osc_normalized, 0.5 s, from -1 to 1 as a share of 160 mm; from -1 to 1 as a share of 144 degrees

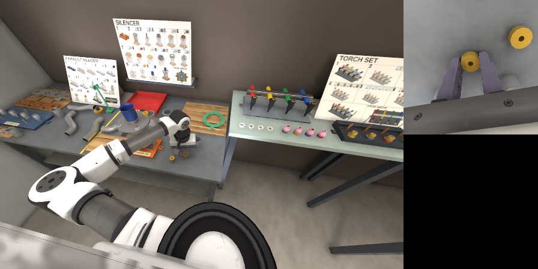R 610 173 27, 0 0 -100, -26 96 0, 25. Base. Head 11 49. Camera 247 16 607, 65 13 -75, 20 -98 0

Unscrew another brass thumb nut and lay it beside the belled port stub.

[0.001, 0.001, -0.034, 0.000, 0.000, 0.000, 0.32, 0.000, 0.000, 0.000, 0.000, 0.000]
